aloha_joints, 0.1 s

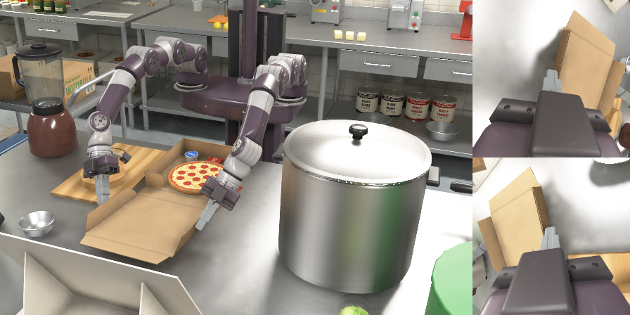R joints 4 67 7 49 48 31 -32, 738 -154 916, 55 34 -76, -4 -90 -43, 0. L joints 4 76 -6 51 46 33 -30, 746 145 914, 53 -36 -77, 0 -90 43, 0. Torso joints 719. Base. Camera 1785 613 1681, -84 -30 -45, -34 94 1
[0.064, 1.329, -0.098, 0.890, 0.801, 0.583, -0.521, 0.00, 0.076, 1.174, 0.128, 0.860, 0.846, 0.539, -0.551, 0.00, 0.719, 0.000, 0.000, 0.000]

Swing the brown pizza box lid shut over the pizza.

[0.074, 1.178, -0.093, 1.012, 0.781, 0.653, -0.487, 0.00, 0.085, 1.026, 0.133, 0.972, 0.812, 0.612, -0.503, 0.00, 0.719, 0.000, 0.000, 0.000]
